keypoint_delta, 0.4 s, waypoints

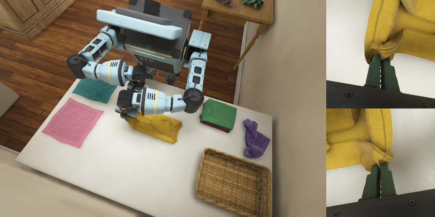R -116 828 500, -14 99 -9, -95 -11 30, 4. L -160 828 372, -10 99 3, 94 10 -31, 4. Base. Camera 969, 4 88 46, 100 -5 0

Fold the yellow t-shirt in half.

R500501500495499502503500499 L500501500496499501504500498 B500503500
